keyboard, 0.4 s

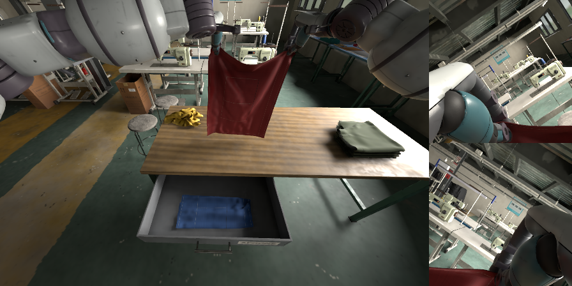R 302 141 681, -8 82 56, -11 -57 81, 0, tips 17 50 152, 29 59 154, 4 61 155. L 6 138 680, 7 82 58, -11 58 -81, 0, tips 24 -50 154, 31 -65 155, 10 -60 154. Base. Head 0 45. Camera 1471, 0 71 71, 100 0 0

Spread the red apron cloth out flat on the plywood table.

-
